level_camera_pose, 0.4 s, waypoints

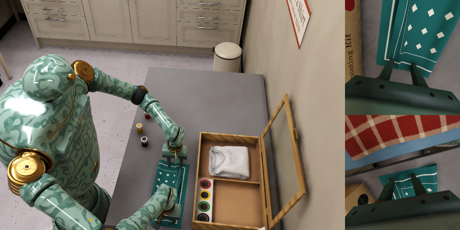R -36 1248 599, 0 100 3, -99 0 16, 44. L -1 1248 876, 0 100 -4, -99 0 14, 44. Base. Camera 1261, -1 72 69, 100 1 0
R491812400500600503401500516044 L500812469500600496401500514044 B500500500

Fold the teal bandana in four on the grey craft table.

R491813400500600503401500516048 L500813469500600496401500514049
